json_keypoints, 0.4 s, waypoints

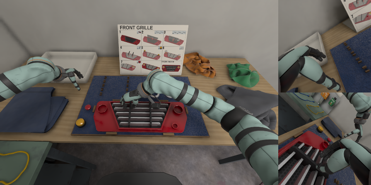R 446 48 79, -2 13 -99, 5 99 13, 16, tips 12 25 104, 18 54 106, 4 54 105. L 580 312 108, 4 -22 -98, -98 -18 0, 74, tips 12 4 105, 18 -82 106, 3 -82 105. Base. Head 0 41. Camera 167 1 539, 62 0 -78, 0 -100 0
{"right": {"points": [448.8, 32.8, 197.6, 445.1, 30.3, 76.3, 447.0, 66.4, 81.0], "thumb": [12.5, 24.6, 104.4], "index": [17.9, 53.6, 105.5], "middle": [3.8, 53.8, 105.0]}, "left": {"points": [575.6, 337.6, 225.0, 534.2, 303.2, 107.9, 626.2, 320.4, 107.8], "thumb": [12.2, 4.1, 105.0], "index": [18.0, -82.2, 105.6], "middle": [3.4, -81.9, 104.9]}, "base": [0.0, 0.0, 0.000], "head": [-0.001, 0.722]}

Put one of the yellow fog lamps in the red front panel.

{"right": {"points": [441.7, 79.9, 216.7, 424.4, 67.0, 93.7, 444.9, 132.3, 103.4], "thumb": [12.4, 7.9, 104.5], "index": [17.9, 70.7, 105.6], "middle": [3.8, 70.8, 105.1]}, "left": {"points": [575.5, 337.8, 224.9, 534.1, 303.3, 107.8, 626.3, 320.6, 107.7], "thumb": [12.3, 4.0, 105.0], "index": [18.0, -82.4, 105.6]}}
